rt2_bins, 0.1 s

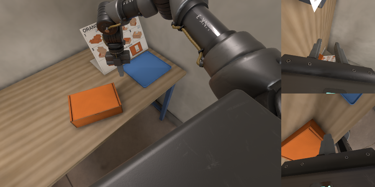R 583 -216 163, -17 3 -98, -51 -86 6, 0. L 490 435 129, 91 -29 -31, 31 -4 95, 36. Base. Camera 111 -38 688, 49 -30 -82, -53 -85 0

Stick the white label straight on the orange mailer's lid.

0 128 128 128 128 128 128 255 125 135 127 120 139 137 172 128 128 128
